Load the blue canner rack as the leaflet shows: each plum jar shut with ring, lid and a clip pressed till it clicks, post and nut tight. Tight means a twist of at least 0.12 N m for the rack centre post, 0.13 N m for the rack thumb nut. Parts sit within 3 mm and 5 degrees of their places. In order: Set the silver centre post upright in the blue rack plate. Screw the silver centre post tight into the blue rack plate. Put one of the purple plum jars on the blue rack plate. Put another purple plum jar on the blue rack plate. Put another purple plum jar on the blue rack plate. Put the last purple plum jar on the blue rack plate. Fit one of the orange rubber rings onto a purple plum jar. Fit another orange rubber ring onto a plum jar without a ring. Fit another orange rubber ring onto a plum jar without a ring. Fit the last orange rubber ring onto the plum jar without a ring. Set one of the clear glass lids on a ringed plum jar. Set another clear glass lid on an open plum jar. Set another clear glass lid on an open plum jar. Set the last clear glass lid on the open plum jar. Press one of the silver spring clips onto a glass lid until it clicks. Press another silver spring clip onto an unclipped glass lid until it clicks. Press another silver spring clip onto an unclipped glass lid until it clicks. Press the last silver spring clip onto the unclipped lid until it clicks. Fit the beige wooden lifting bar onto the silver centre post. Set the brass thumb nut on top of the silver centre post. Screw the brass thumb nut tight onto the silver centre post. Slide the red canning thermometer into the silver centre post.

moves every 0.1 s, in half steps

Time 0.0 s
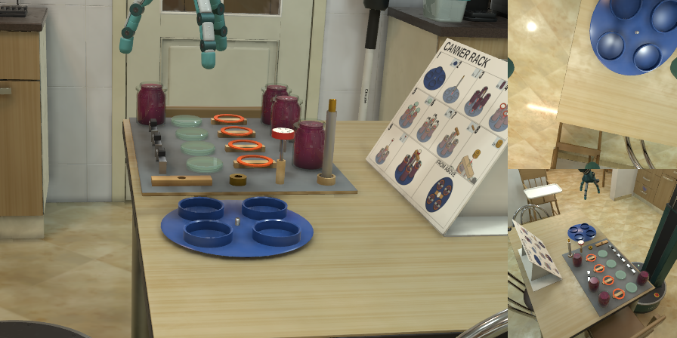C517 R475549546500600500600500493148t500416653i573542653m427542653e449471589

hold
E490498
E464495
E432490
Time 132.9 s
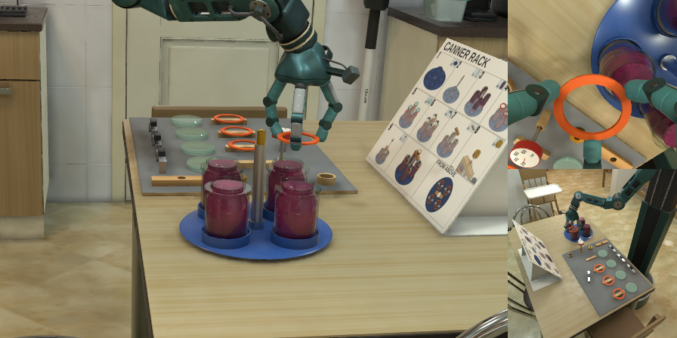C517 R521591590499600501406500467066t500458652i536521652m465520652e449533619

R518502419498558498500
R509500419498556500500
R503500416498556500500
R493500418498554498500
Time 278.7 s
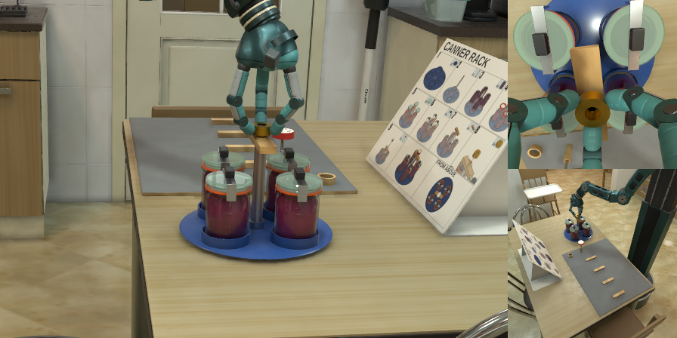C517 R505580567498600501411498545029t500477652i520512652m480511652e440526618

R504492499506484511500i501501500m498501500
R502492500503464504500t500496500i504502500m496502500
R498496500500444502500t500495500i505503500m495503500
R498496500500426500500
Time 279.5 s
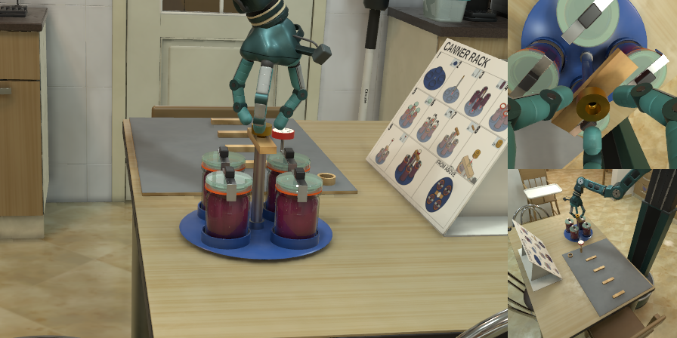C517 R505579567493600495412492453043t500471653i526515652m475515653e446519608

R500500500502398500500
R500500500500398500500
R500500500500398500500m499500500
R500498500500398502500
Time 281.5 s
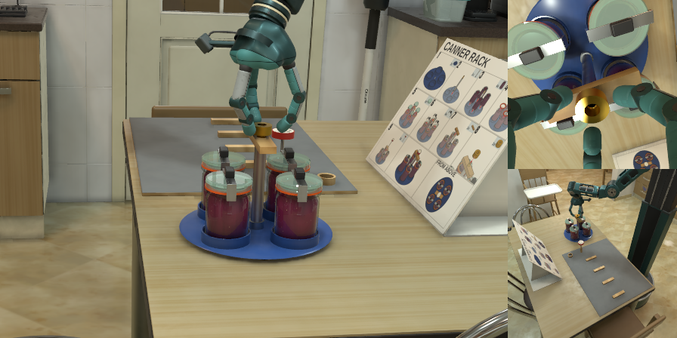C517 R505579567505600506563493577043t500471653i526515652m474515653e458515613

hold
Rt500503500i498499500m503498500
R500500500500502500500t500506500i496498500m505497500
R498500500500504500500
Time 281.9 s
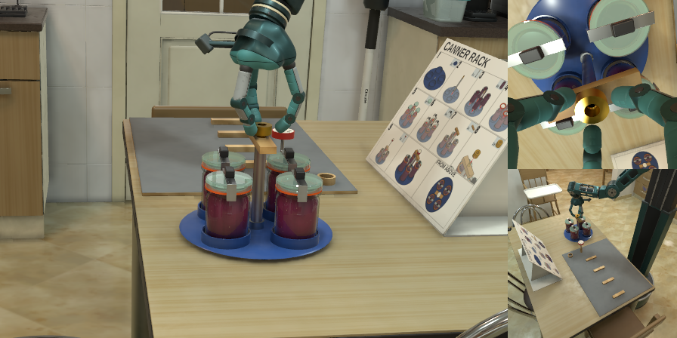C517 R505580567505600506563493577037t500475653i524514652m477513653e458515613

R500498500500510500500t500506500i496498500m505497500
R500500500500522500500i496498500m504498500
R500500500500538500500t500501500
R500500502502558500500t500502499i499500500m502499499
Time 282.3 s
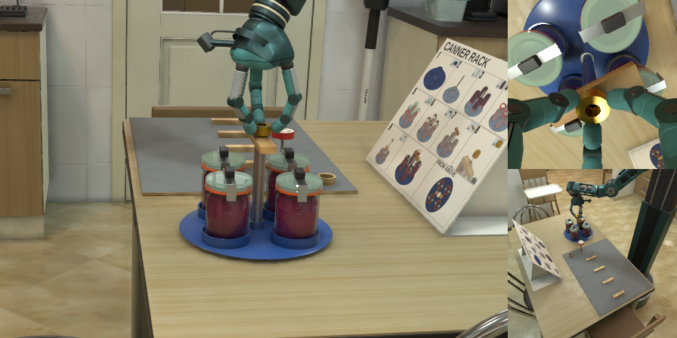C517 R505580567506600504578492561029t500477653i521512652m481511653e459513611

R500500502500576500500t500506497i495497498m506496497
R498500502500592500500t500511496i491495496m511494495
R500500502500600500500t500512495i489493494m512493494
R500498502502604500500t500513495i488493494m514492493
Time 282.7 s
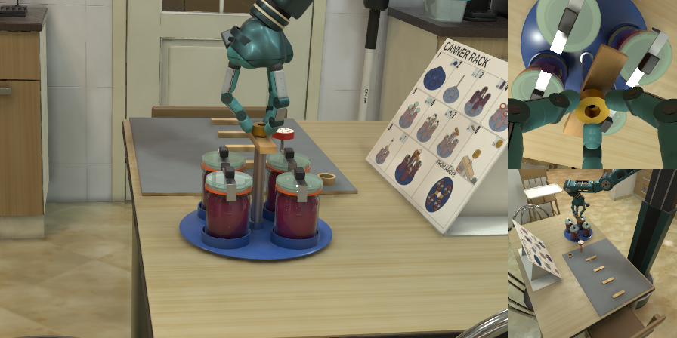C517 R505580567508600499600492498026t500478652i519511651m482510652e465505605

R500498502502606500500m513492493
R500498502500606500500
R500498502500606500500t500512495i489494495
R502498502500606498500
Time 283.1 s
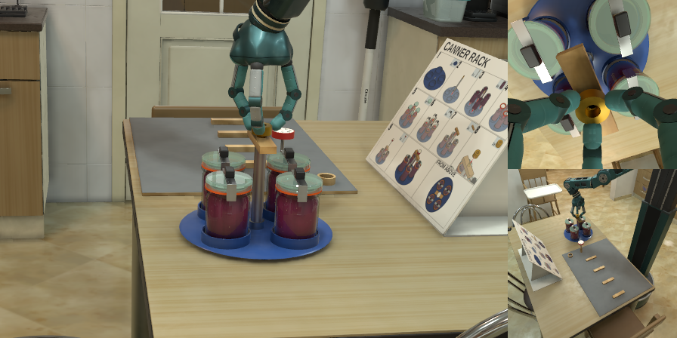C517 R505580567505600494568492427026t500479652i519511651m482510652e466499598

R502498502500606498500t500511495i490494495m512493494
R502498502502604498500
R502498502502606498500
R502498500500606498500
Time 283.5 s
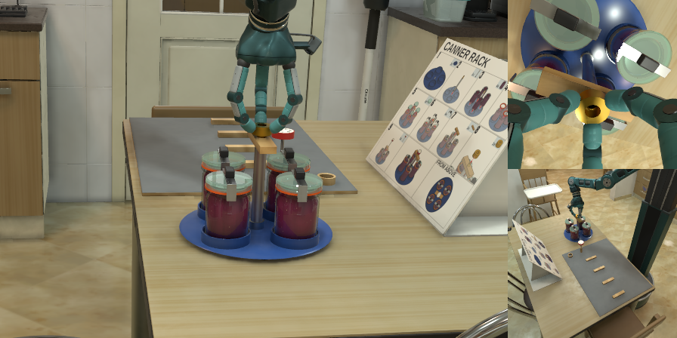C517 R505580567499600492496492400026t500479652i519511651m482510652e459506598

R502498500500606498500
R502498500500604498500
R502498500500606498500t500512495i489493495m513492493
R502498500500606500500
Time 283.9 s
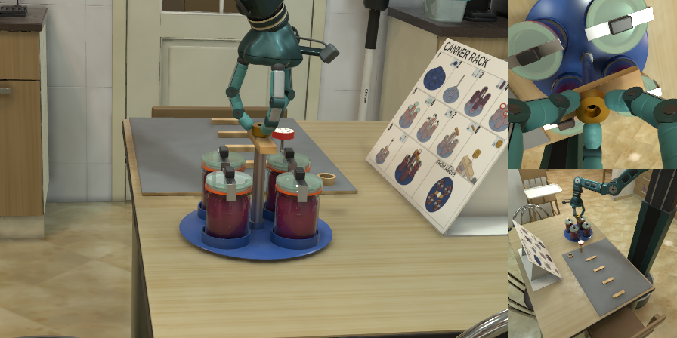C517 R505580567494600495427492432026t500479652i519511651m482510652e450516604

R502498500500606500500
R502498500498604498500
R500498500498602498500
R500498500500594498500i490493495m512492494
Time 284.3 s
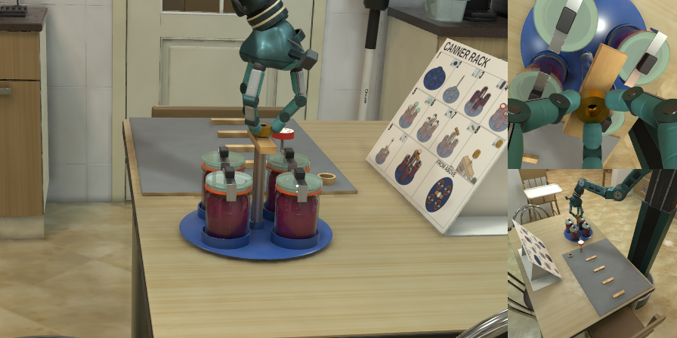C517 R505580567492600500400492502026t500479652i519511652m482510652e444522612

R502498500500582500500
R502498500500562500500
R500498500498544500500
R500498500498524500500t500510496i490493495m511492494
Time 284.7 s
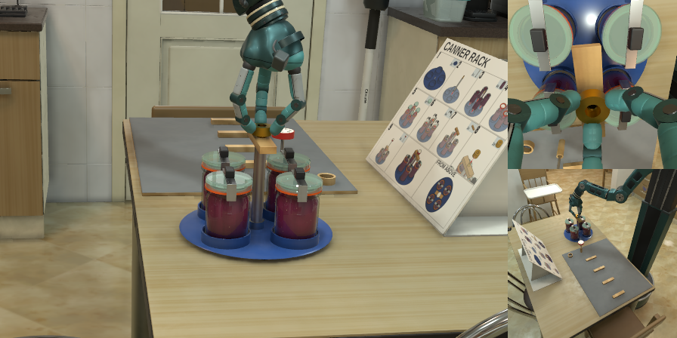C517 R505580567493600503410492543026t500479652i519511652m482510652e443524615

hold
Ri490494495m511493494
Ri491494495m511493494
Rt500508497i493495497m508494496
R500498500500502500500t500503499i498498499m503498499
R500498500500500500500t500499500i501500500m499500500
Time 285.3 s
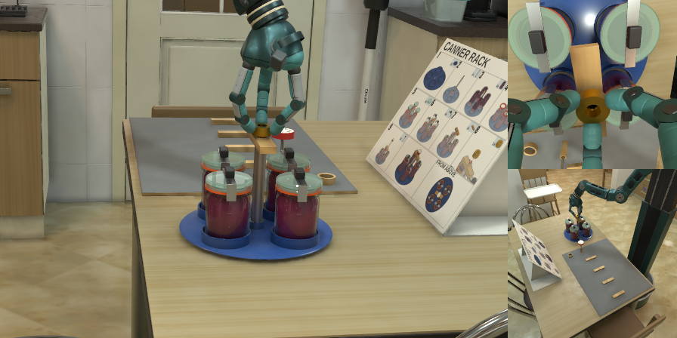C517 R505580567493600503411492544027t500478653i520511652m482511652e443524616

R500496500500484500500t500499500m499501500
R500496500500464500500t500498500i501501500m499501500
R498498502500440502500t500497500i502501500m498501500
R498500502502418502500t500494500i505503500m495503500
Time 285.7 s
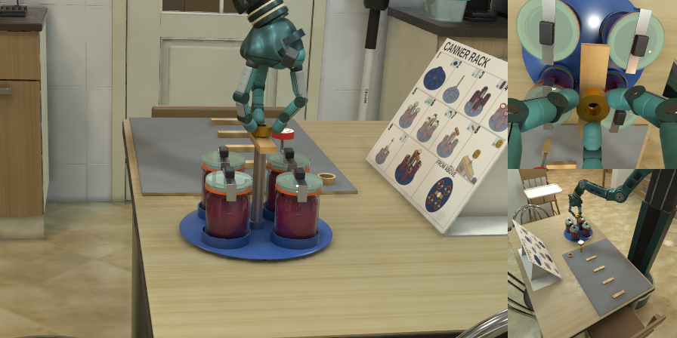C517 R505579567492600501402492520031t500476653i521512652m480512652e443523614

R500500500502402500500t500494500i505503500m495503500
R500500500500394500500i503502500
R500498500500390500500
R500498500502388500500m499501500
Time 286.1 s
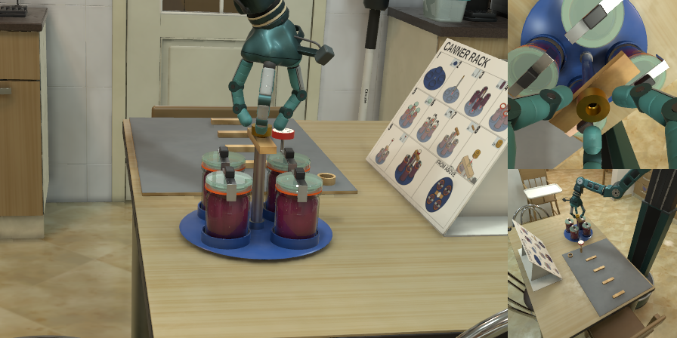C517 R505579567493600495416491447042t500470653i526515652m475514653e447519607

R500500500502388500500
R500500500500390500500
R500500500500390500500
R500498500500388502500
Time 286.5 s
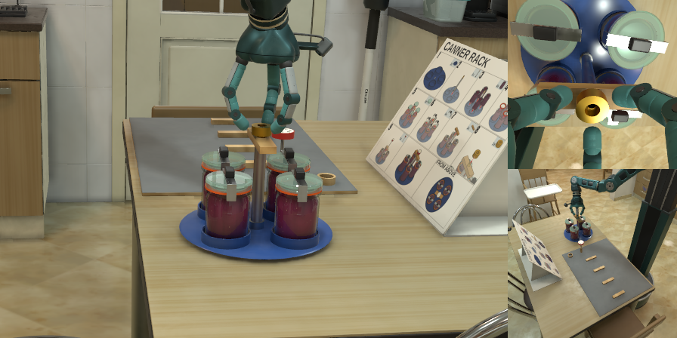C517 R505579567499600492483492402043t500470653i526515652m474515653e455509600

R500498500500390502500
R500498500500390500500
R500500500500388500500
R500500500500388502500
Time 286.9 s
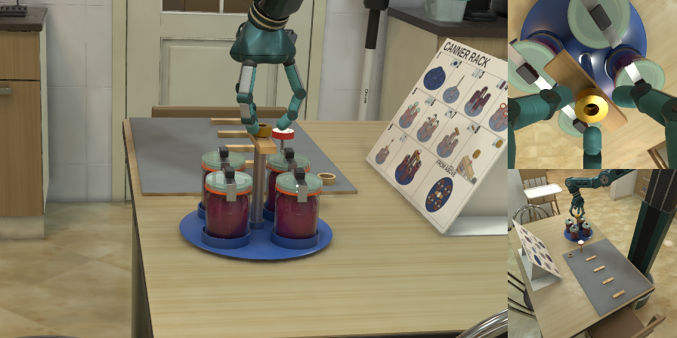C517 R505579567505600493561491421043t500470653i526515652m474515653e464500598

R500498502500388502500
R500498500500390500500
R500500500500390500500
R500500500498388500500
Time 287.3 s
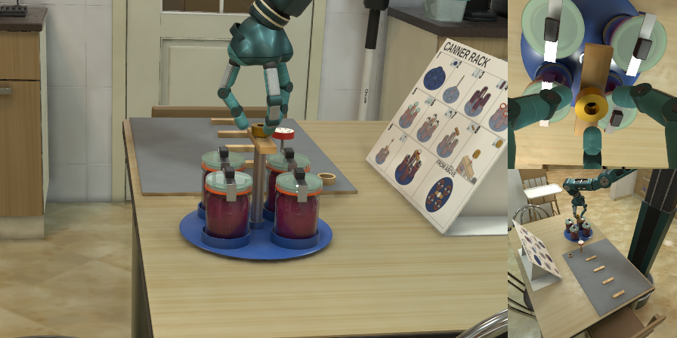C517 R505579567508600500599492491043t500470653i526515652m474515653e466503603

R500502502498388500500
R500502502498392500500
R500502500498410500500
R500504500500432500500
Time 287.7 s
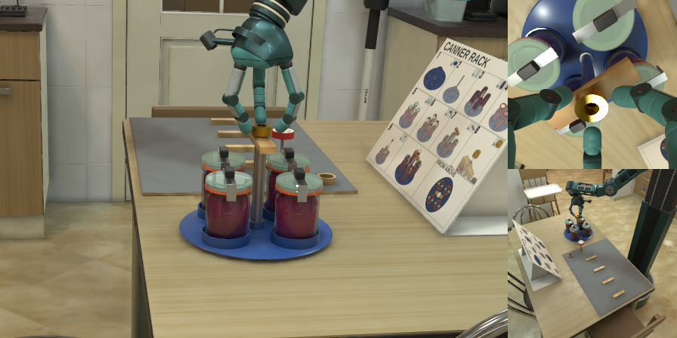C517 R505579567506600505577492563043t500470653i526515652m474515653e460513611

R500504500500462500500
hold
hold
hold
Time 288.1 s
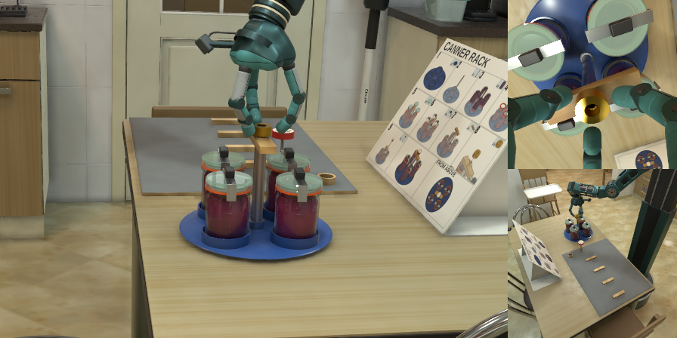C517 R505580567505600506566492575043t500470653i526515652m474515653e458515612

Rt500506500i496498501m504497500
R500500502500502500500
R500500500500506500500t500506500i496498500m505497500
R500500500500510500500t500505500i495497500m505497500
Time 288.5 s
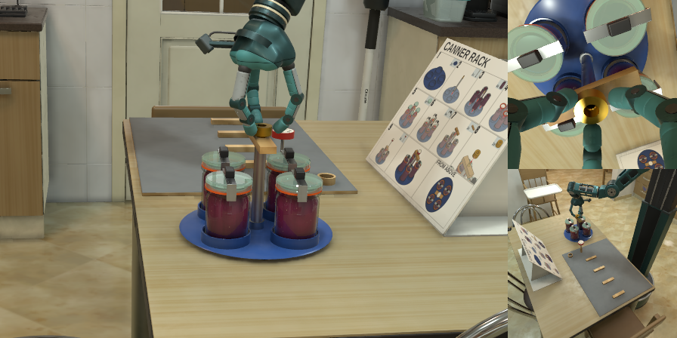C517 R505580567505600506568493573033t500476653i522513653m479512653e458514612

R500500500500522500500t500504498i495497498m505497498
R500500500500536500500t500511495i487492494m512493494
R500500502500558500500t500512494i486492492m513492492
R500498502500576500500t500512494i485492492m514492492
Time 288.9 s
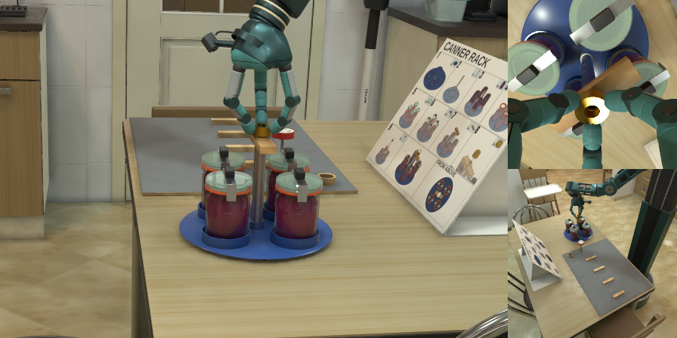C517 R505580567507600503588493546026t500478652i518511651m482510651e461511610

R500498502500590500500t500515493i483490490m517490490
R500498502500600500500t500517492i480489489m520489489
R500498502500604498500t500519491i479488487m521487487
R500498502500604498500i478487487
